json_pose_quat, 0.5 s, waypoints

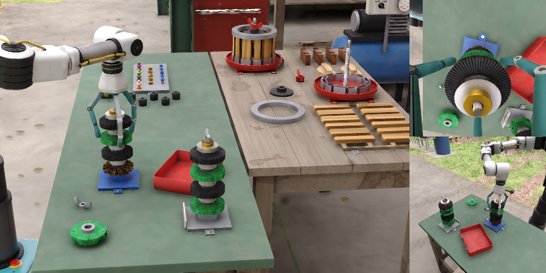R 490 -130 153, 0 0 -100, 99 -14 0, 98, tips 0 -55 200, 48 28 200, -48 28 200. Base. Camera 889 -1899 947, -7 91 -41, 100 8 0
{"arm": {"position": [0.490, -0.130, 0.153], "rotation": [0.001, -0.754, -0.657, 0.002], "gripper": 0.098, "thumb": [0.000, -0.055, 0.200], "index": [0.048, 0.028, 0.200], "middle": [-0.048, 0.028, 0.200]}, "base": [0.000, 0.000, 0.000]}

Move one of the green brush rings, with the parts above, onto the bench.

{"arm": {"position": [0.490, -0.130, 0.156], "gripper": 0.072, "thumb": [0.000, -0.038, 0.198], "index": [0.029, 0.017, 0.198], "middle": [-0.029, 0.017, 0.198]}}
